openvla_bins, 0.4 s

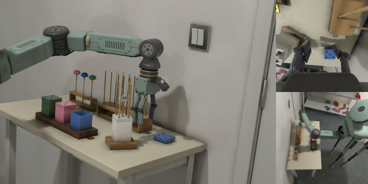R 24 89 1534, -9 97 23, 64 -12 76, 70. Base. Camera 520, 8 -97 -23

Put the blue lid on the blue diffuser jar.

179 153 123 128 126 127 148 128 128 128
